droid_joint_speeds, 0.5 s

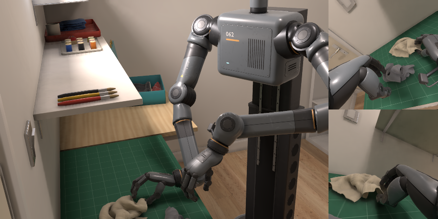R joints 34 9 -84 46 -35 -88 157, 603 -93 815, 74 -20 -64, 36 -68 64, 28, tips 17 25 124, 25 69 125, 6 70 124, -14 68 121. L joints 34 57 -61 114 26 -55 57, 554 133 929, 0 -1 -100, -96 28 0, 41, tips 17 -18 124, 26 -76 125, 6 -76 125, -15 -76 121. Torso joints 757. Base. Camera 1253 767 1581, -63 -68 -38, -72 69 -6

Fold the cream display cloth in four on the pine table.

[-0.01, -0.03, -0.01, -0.04, 0.00, 0.01, 0.02, 0.82, 0.000, 0.009, -0.001, 0.000, -0.006, 0.000, 0.000, -0.005, 0.000, 0.001, -0.006, 0.000, 0.00, 0.00, 0.00, 0.00, 0.00, 0.00, 0.00, 0.57, 0.000, 0.000, 0.000, 0.000, 0.000, 0.000, 0.000, 0.000, 0.000, 0.000, 0.000, 0.000, 0.000, 0.000, 0.000, 0.000]
